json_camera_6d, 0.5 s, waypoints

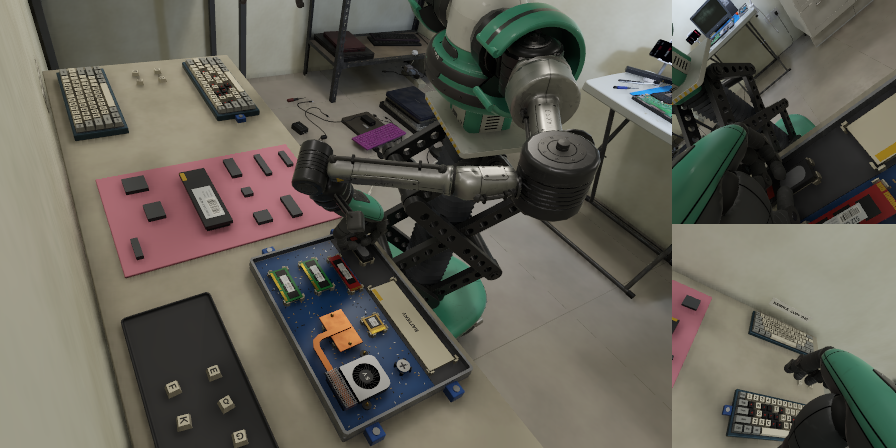R -133 -466 963, -14 73 67, -98 1 -21, 96, tips 15 -12 123, 21 106 124, 4 106 125, -13 107 122, -28 104 102. L 39 43 842, -13 72 68, -87 25 -43, 1, tips 17 -35 106, 19 -58 107, 6 -44 74, -10 -40 66, -22 -39 59. Base. Camera 620, 14 -73 -67
{"right": {"position": [-0.133, -0.466, 0.963], "rotation": [0.159, 0.688, -0.708, -0.978, 0.011, -0.209], "gripper": 0.096, "thumb": [0.015, -0.012, 0.123], "index": [0.021, 0.106, 0.124], "middle": [0.004, 0.106, 0.125], "ring": [-0.013, 0.107, 0.122], "little": [-0.028, 0.104, 0.102]}, "left": {"position": [0.039, 0.043, 0.842], "rotation": [0.482, 0.643, -0.595, -0.867, 0.249, -0.432], "gripper": 0.001, "thumb": [0.017, -0.035, 0.106], "index": [0.019, -0.058, 0.107], "middle": [0.006, -0.044, 0.074], "ring": [-0.010, -0.040, 0.066], "little": [-0.022, -0.039, 0.059]}, "base": [0.000, 0.000, 0.000]}

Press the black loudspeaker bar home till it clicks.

{"right": {"position": [-0.133, -0.466, 0.963], "rotation": [0.160, 0.688, -0.708, -0.978, 0.010, -0.210], "gripper": 0.096, "thumb": [0.015, -0.012, 0.123], "index": [0.021, 0.106, 0.124], "middle": [0.004, 0.106, 0.125], "ring": [-0.013, 0.107, 0.122], "little": [-0.028, 0.104, 0.102]}, "left": {"position": [0.040, 0.038, 0.838], "rotation": [0.482, 0.645, -0.594, -0.866, 0.248, -0.434], "gripper": 0.003, "thumb": [0.017, -0.033, 0.106], "index": [0.018, -0.061, 0.108], "middle": [0.006, -0.044, 0.075], "ring": [-0.010, -0.040, 0.066], "little": [-0.021, -0.039, 0.059]}, "base": [0.000, 0.000, 0.000]}
